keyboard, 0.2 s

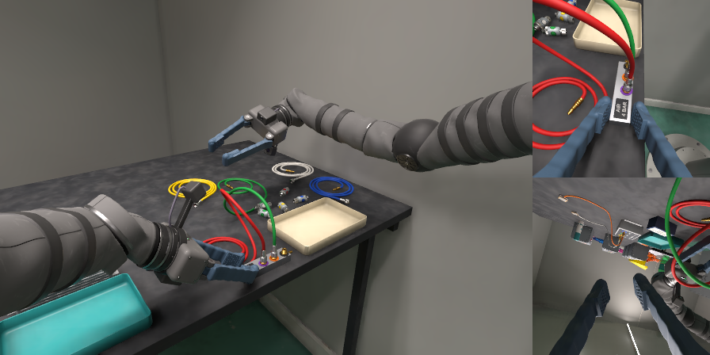R -96 228 680, -72 27 -64, 68 44 -58, 34. L -37 371 465, 64 59 49, 61 0 -79, 27. Camera 396, 1 39 92, 100 -1 0

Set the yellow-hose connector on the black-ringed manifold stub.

R> a10 f14 w13 k3 e7 l5 L> x10
